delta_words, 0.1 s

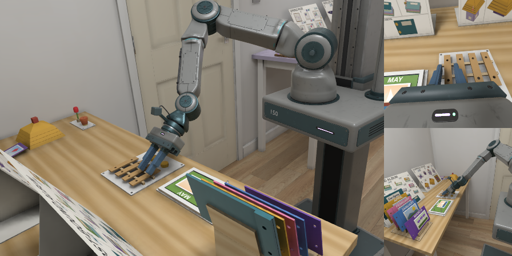R -174 475 796, -59 58 -56, -69 0 72, 28. Base. Camera 515, -4 41 91, 100 9 0

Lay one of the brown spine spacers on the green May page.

R left 2 down 5 near 2 tipaway 0 B500500500
